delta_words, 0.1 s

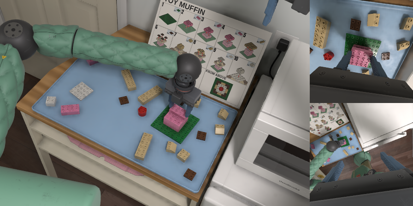R 316 499 579, 0 100 0, 79 0 -62, 110. L 136 1006 744, 0 100 0, 81 0 -58, 57. Camera 1079, 4 79 61, 100 -5 0

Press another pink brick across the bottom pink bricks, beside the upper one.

R right 0 L down 6 near 1 close 12
